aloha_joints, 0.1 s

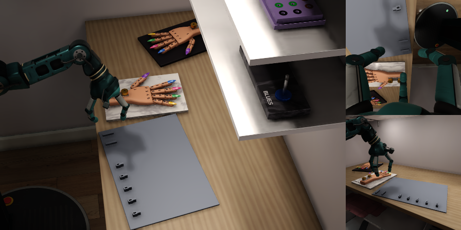R joints -7 -7 113 -24 -74 -143, 395 -6 148, 0 0 -100, -86 51 0, 82, tips 0 -55 152, 40 23 152, -40 23 152. Torso joints 828. Base. Camera 401 -1238 1389, 12 69 -72, 99 -16 0
[-0.118, -0.115, 1.968, -0.417, -1.294, -2.490, 0.55, 0.000, -0.055, 0.152, 0.040, 0.023, 0.152, -0.040, 0.023, 0.152, 0.828, 0.000, 0.000, 0.000]

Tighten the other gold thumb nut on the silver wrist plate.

[-0.007, -0.142, 1.990, -0.256, -1.201, -2.752, 0.43, 0.000, -0.047, 0.152, 0.030, 0.017, 0.139, -0.030, 0.017, 0.139, 0.828, 0.000, 0.000, 0.000]
